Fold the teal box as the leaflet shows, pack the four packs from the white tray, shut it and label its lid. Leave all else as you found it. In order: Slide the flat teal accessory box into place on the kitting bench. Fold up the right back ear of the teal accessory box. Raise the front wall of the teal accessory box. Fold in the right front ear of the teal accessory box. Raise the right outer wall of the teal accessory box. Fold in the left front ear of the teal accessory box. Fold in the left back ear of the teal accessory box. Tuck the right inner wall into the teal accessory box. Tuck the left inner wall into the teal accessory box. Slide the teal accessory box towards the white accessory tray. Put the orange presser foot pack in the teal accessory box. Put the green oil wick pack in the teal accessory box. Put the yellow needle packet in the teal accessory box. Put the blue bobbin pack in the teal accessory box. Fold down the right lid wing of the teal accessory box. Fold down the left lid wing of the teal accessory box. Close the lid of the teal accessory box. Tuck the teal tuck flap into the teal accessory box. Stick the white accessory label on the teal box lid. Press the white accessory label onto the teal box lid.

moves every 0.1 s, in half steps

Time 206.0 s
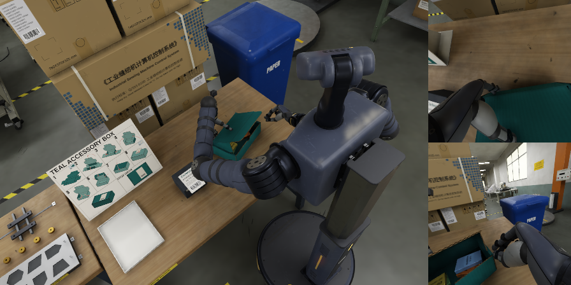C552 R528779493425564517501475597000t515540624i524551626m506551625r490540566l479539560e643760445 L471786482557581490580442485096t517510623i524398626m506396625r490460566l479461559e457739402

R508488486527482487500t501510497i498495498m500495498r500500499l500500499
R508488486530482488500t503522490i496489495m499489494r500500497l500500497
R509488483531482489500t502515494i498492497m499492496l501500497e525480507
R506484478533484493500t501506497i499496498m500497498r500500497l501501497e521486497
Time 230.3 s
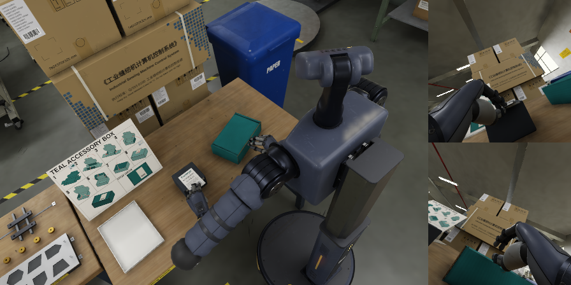C552 R505786460416532545474405518012t515533625i524560626m506561625r490540566l479539559e627768444 L442790410478544587528588462000t515459624i524448626m507447625r491459557l479460552e447726319

L527476462m499509496r499499499l500499499
L525462467t502488495m499507497
L520448475t502491497i498507497m499505498r499499499l500499499
L513430483r500498499
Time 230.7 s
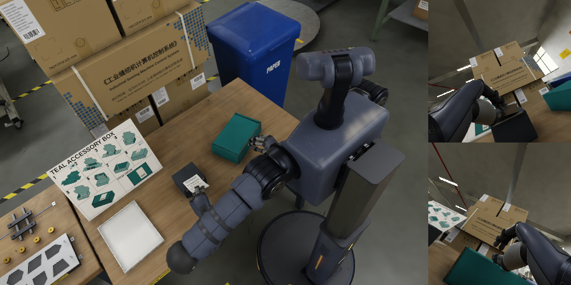C552 R505786459416531545474405518012t515533625i524560626m506561625r490540566l479539559e627768444 L447781403478545587528588462000t515459624i523450625m506447625r490458556l478459551e446717315

L507422489
L504448495
L502482499
hold
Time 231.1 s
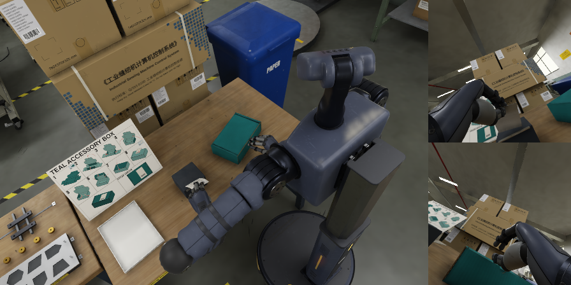C552 R506786459416531545474405518012t515533625i524560626m506561625r490540566l479539559e627768444 L448771402478544587528588462000t515460624i523450625m506447625r490457556l478458551e444707313

hold
hold
hold
R495490519500490488500 L502500499502498499500
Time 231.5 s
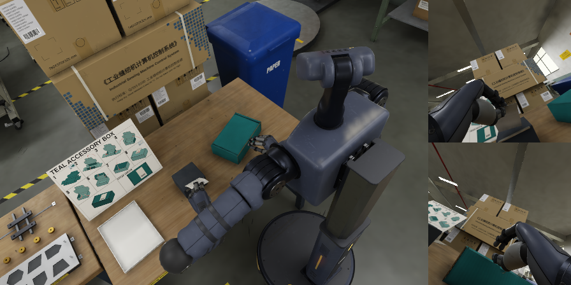C552 R505786459416532544473405518012t515533625i524560626m506561625r490540566l479539559e627768444 L448772403478544587528588462000t515460624i523450625m506447625r490457556l478458551e444707313

R490482538503478477500e526478545 L502500499501498497500
R488478548505474472500 L500500500499498498500
R488480548505474472500
R489482545505474472500
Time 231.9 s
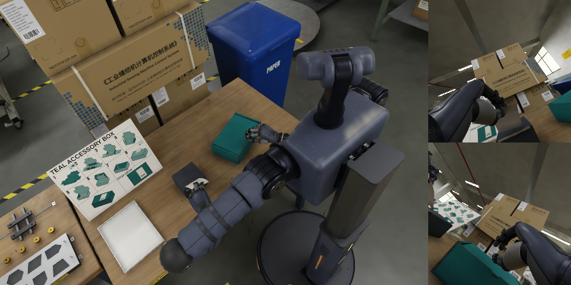C552 R503782469417548529452413507012t515533625i524560626m506561625r490540566l479539559e631762455 L448772402478544587529588463000t515460624i523450625m506447625r490457556l478458551e444707313

R488484544505474472500 L504496507
R486484545505474472500 L521478536500496500500
R486484545505474472500 L541460571500490500500
R489484545505474472500 L553460589500488500500
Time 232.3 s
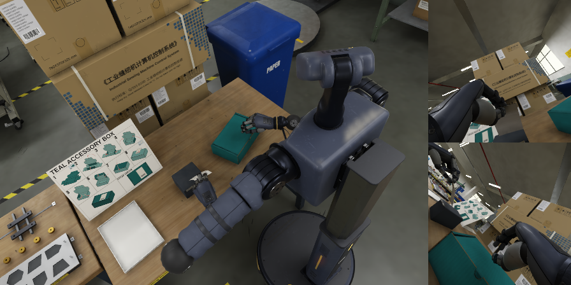C552 R500779478425564516434425493012t515533625i524560626m506561625r490540566l479539559e631757466 L454766413473544586531588464000t515460624i523450625m506447625r490457556l478458551e445710314

R486486545505474472500e476472560 L556470595500490500500
R486486545505474472500e469458575 L556476597500490500500t502488496i498507498
R485488546505474472500e465456573 L556480597500488500500t502486495i498508497m500506497
R484488544505474472500 L556484597500488500500t502485494i498509496m500507497
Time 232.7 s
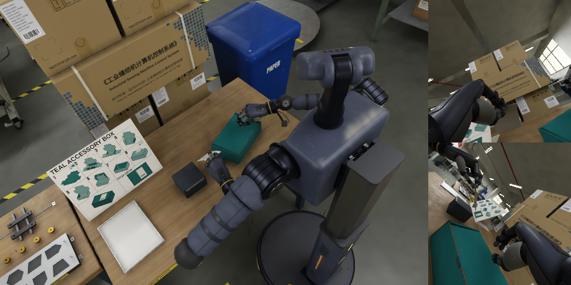C552 R497777487438578505423441476012t515533625i524560626m506561625r490540566l479539559e624750480 L465761434466544583534588467000t514459624i523450626m506447625r490457556l478458551e448730321

R486488545505476472500 L556486597500488500500
R486486545505476472500 L557488596500490500500
R485488543505474472500 L557492596500490500500t502485494e556594597
R483488542505474472500 L557496599500488500500e560582606
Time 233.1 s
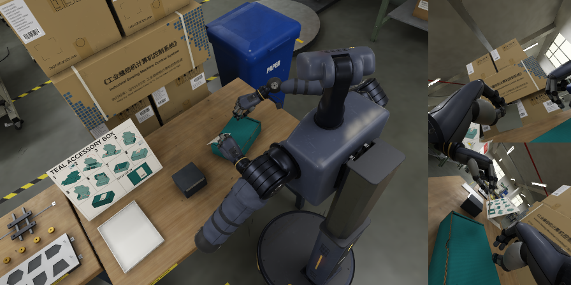C552 R494774497455589499419459459012t515533625i524560626m506561625r490540566l479539559e613743491 L477759455459544580537588470000t515459624i524450625m507447625r490457556l478458551e459753339

R484490544504474470500 L557498599500488500500t502487495i498507497m499506497e569570608
R484490544505474472500 L557500599500488500500t502489496i498506498m499505497e573558608
R484490541505474472500 L557506596500488500500t502487495i498507497m499506497e575544607
R484490541505476472500 L556516595500490500500t502486495i497509497m500507497e576530604
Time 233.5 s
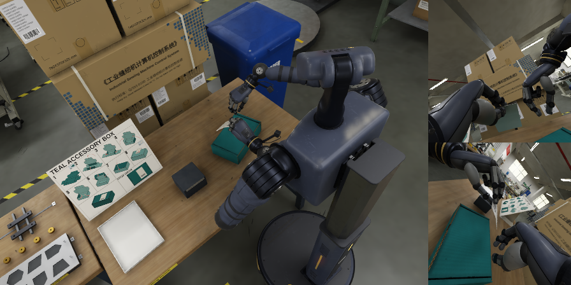C552 R491773506476597495422477442012t515533625i524560626m506561625r490540566l479539559e596734498 L489760477452544576540588474000t515459624i524450625m506447625r490457556l478458551e475766364

R483492542506476471500 L550524587500490500500t502485494m500507496e570518591
R483496542506474471500 L531518554i497509496
R484496537506476474500 L512506516
R490496522504486484500 Lt502487495i498507497m499506497
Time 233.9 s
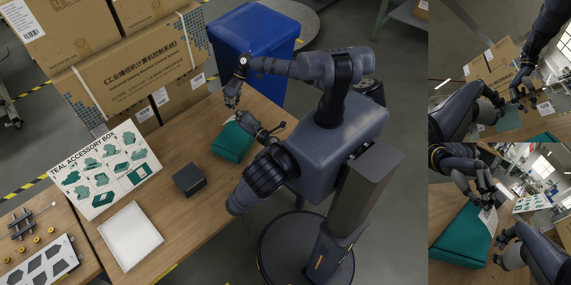C552 R488772514496600496431494428012t515533625i524560626m506561625r490540566l479539559e576723499 L495763487449544574540588475000t515459624i524450625m507447625r490457556l478458551e485768377

Lt502490496i498506498m499505498
hold
R504502502500500500500
hold
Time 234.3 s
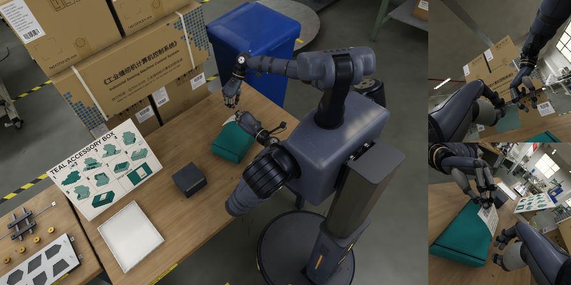C552 R489772515497600497431495428012t515533625i524560626m506561625r490540566l479539559e573722499 L495763487449544574540588475000t514460624i524450626m506448625r490457556l478458551e485768376

hold
hold
hold
R502498499
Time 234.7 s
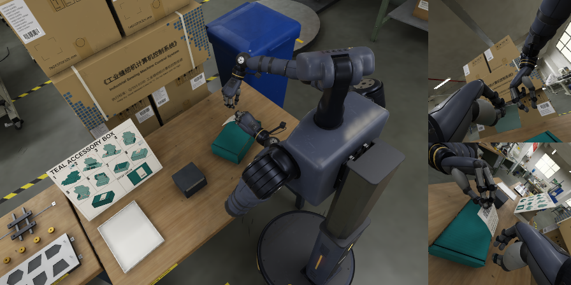C552 R488772515497600497431496428012t515533625i524560626m506561625r490540566l479539559e572722499 L494763486449544574541588475000t514460624i523450626m506448625r490457556l478458551e485768376

hold
R502500499
hold
hold
hold
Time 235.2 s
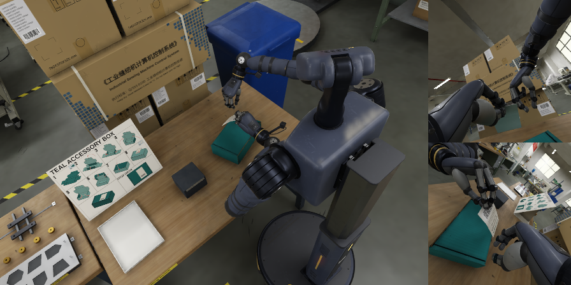C552 R489772514497600497431496428012t515533625i524560626m506561625r490540566l479539559e573722499 L494763486449544574541588475000t514460624i523450626m506448625r490457556l478458551e485768376

L500526496500512500500
L502552492500520500500
L505558488500516500500
L510548490500508500500
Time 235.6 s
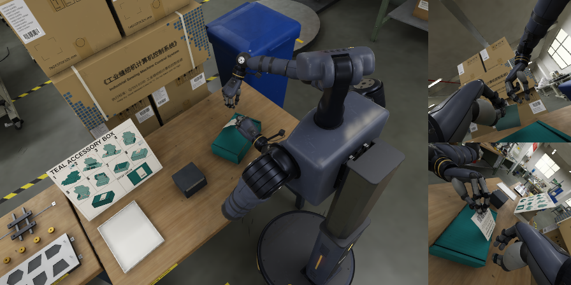C552 R489772514497600497431496428012t515533625i524560626m506561625r490540566l479539559e573722499 L495771485456544578538588471000t514460624i523450626m506448625r490457556l478458551e481768372

L517540490
L519538489
L516538488
L515538489
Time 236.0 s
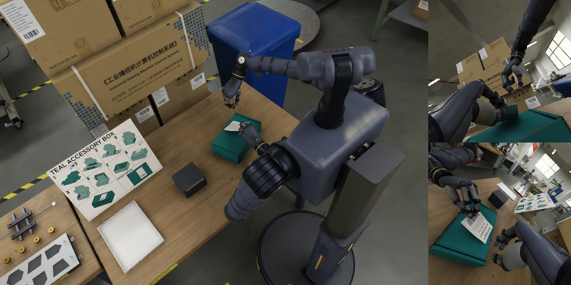C552 R489772515497600497431495428012t515533625i524560626m506561625r490540566l479539559e573722499 L499780483458544579537588471000t514460624i523450626m506448625r490457556l478458551e484769371

L511536491
L510532494
L507518496
L502506499
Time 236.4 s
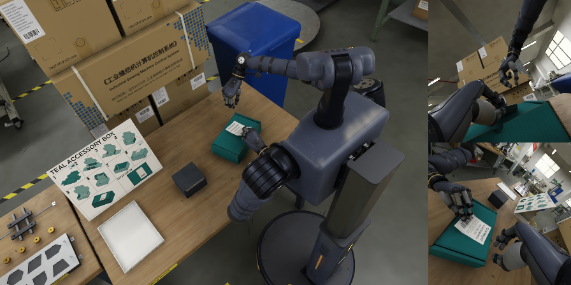C552 R489772514497600497431496428012t515533625i524560626m506561625r490540566l479539559e573722499 L501787481457544579537588471000t514460624i523450626m506448625r490457556l478458551e487770371

hold
hold
L498500501500492500500
L498500501500484500500e521504516
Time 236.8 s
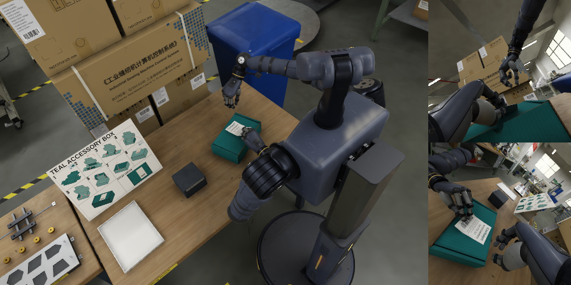C552 R489772514497600497431496428012t515533625i524560626m506561625r490540566l479539559e573722499 L501787482456544578538588472000t514460624i523450626m506448625r490457556l478458551e488770371

L500500500500486500500
hold
hold
hold
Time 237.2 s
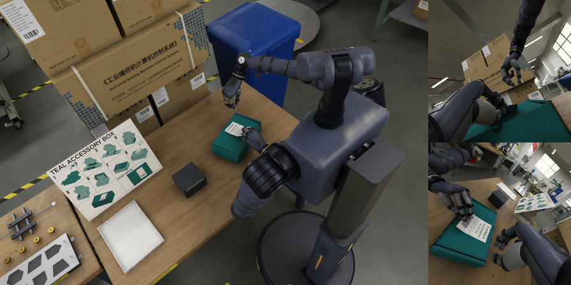C552 R489772514497600497431495428012t515533625i524560626m506561625r490540566l479539559e573722499 L500787481451544575540588474000t514460624i523450626m506448625r490457556l478458551e490770373

R493510472 L501500502500494500500
R488522447 L505500504500490500500
R486534439
R483538443
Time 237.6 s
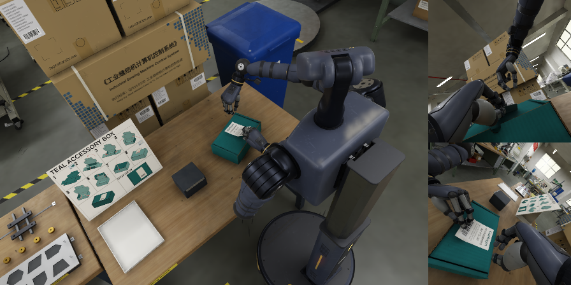C552 R487776506497600497431496428012t515533625i524560626m506561625r490540566l479539559e575726498 L501787482448544573541588476000t514460624i523450626m506448625r490457556l478458551e493771375

R481542446
R482542453500502500500
R487542466
R492538477
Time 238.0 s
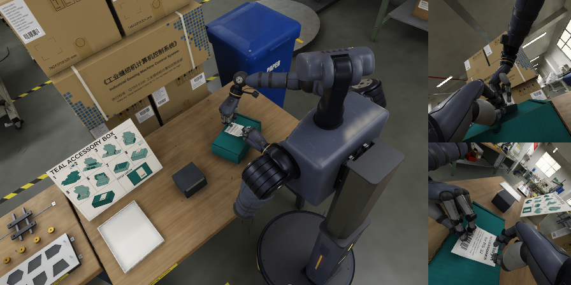C552 R483785496497600497431496428012t515533625i524560626m506561625r490540566l479539559e574731495 L501787482448544573541588476000t514460624i523450626m506448625r490457556l478458551e493771375

R495528487
R497520495 L500500500500498500500
R500516500 Li498507497m500503498
R503520501
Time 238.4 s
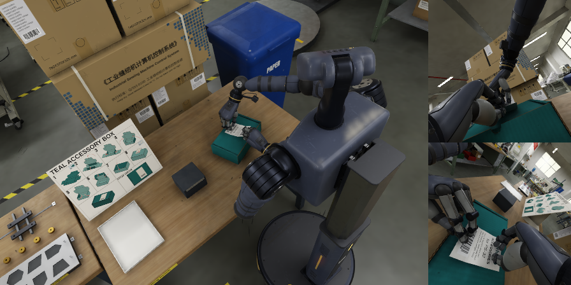C552 R482789494497600497430496428012t515533625i524560626m506560625r490540566l479539559e573733493 L501787482447544573541588476000t515460624i523450626m506448625r490457556l478458551e493771375

R503522501
hold
hold
Rm501500500
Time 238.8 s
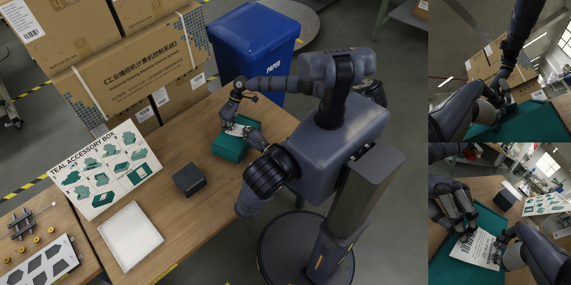C552 R482789494497600497430496428012t515533625i524560626m506560625r490540566l479539559e572733493 L501787482447544573541588476000t515460624i523450626m507448625r490457556l478458551e493771375

L498500504
L496502505
Rt499500500i499501500
hold
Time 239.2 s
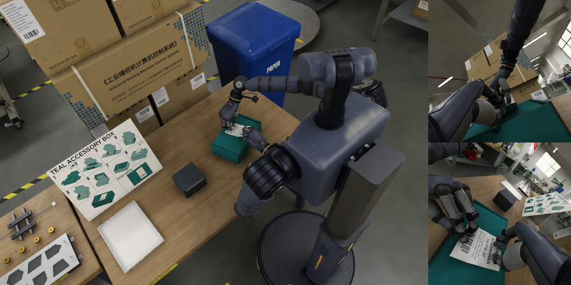C552 R482789494497600497430496428012t515533624i524560625m507560625r490540566l479539559e572733493 L501787482447544573541588476000t515460624i523450626m507448625r490457556l478458551e493771375

Rm500501501
Rm499501501
Rt499500500 Lt502492497i499506498m500502499
L494498506t501497499i500502499m500501500
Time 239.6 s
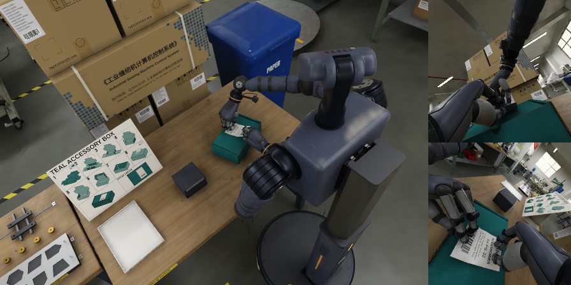C552 R482789494497600497431496428012t515533624i523561625m506560625r490540566l479539559e572733493 L501787482447544573541588476000t515460624i524449626m507448625r490457556l478458551e493771375

Ri501500500 L492492507t500501500i500499500m500499500
Rm500502501 L492490507t500502500i500498500m500498500
L496494505t500503500i500497500m500496500
L498496504t500504500i500496500m500495500
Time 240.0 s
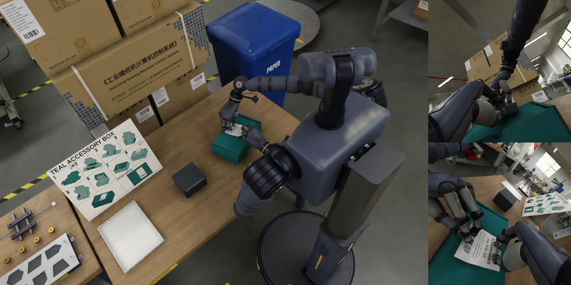C552 R482789494497600497431496428012t515533624i524561625m506560625r490540566l479539559e573733493 L500785482447544573541588476000t514462624i524447626m507446625r490457556l478458551e492770375

Lt500514500i500484500m500488500r500502504l500500503
Lt501516501i500487500r500501504l500501503
Rt500501500 Lt501515500r500502507l501502506
Lt502509500l500501503
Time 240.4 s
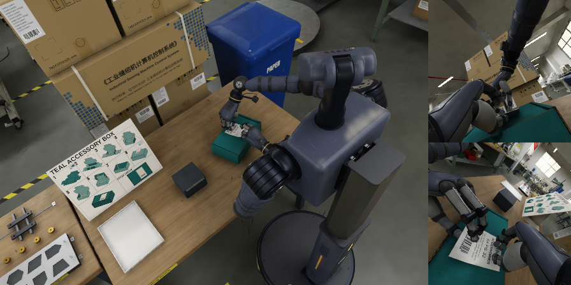C552 R482789494497600497431496428012t515533624i524560625m506560625r490540566l479539559e573733493 L500784482447544573541588476028t514477624i524434626m507434625r490459560l478460555e492770375

Rm501503501 L496500505t502505500r500500503l500500503
L489486509r500500502l500500502
L482470513t503500501r500500502
L484462509t503498501
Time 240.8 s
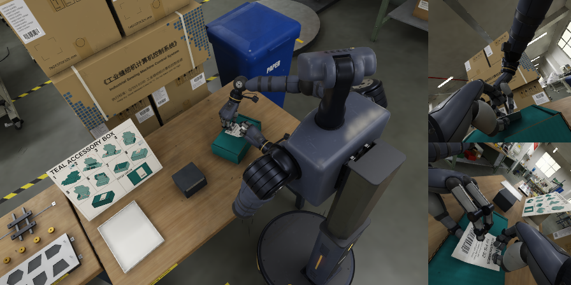C552 R482789494497600497430496428012t515533624i524561625m507560625r490540566l479539559e573733493 L498781484447544573541588476033t514482624i524433626m507434625r490459565l478460558e491770375

L495462499t502496501r500500502l501500501
L507466484t502496500
Rm500502501 L517470477t502494499
Rt496498501m499501501 L517478481t502492499l500501501
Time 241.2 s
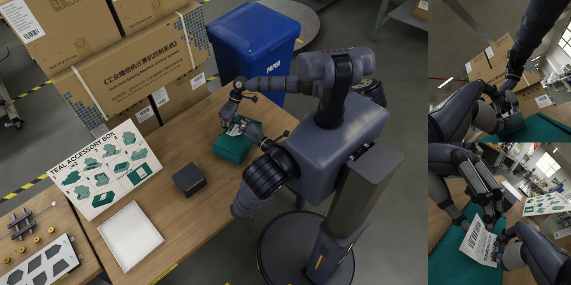C552 R482789494497600497431496428008t519538623i524560625m507561625r490540566l479539559e573733493 L498774481447544572541588476035t515483625i524433626m507434625r490459566l479460559e489770373

Rt494495501 Lt502490499
Rt495493502 Lt502491499
Rt497494502 Lt501494499
Rt497493502
